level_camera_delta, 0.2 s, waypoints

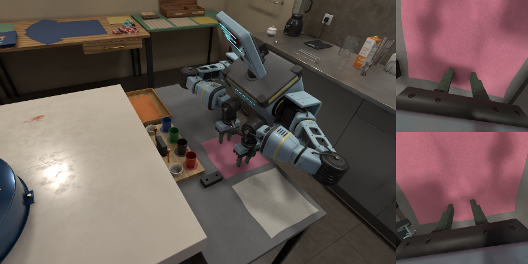R 194 791 880, 0 100 0, -88 0 -48, 39. L 265 791 730, 0 100 0, 88 0 48, 39. Base. Camera 1604, 5 65 76, 100 -7 0

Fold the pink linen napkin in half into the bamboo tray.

R500503500500500500494 L500503500500500500494 B500500500
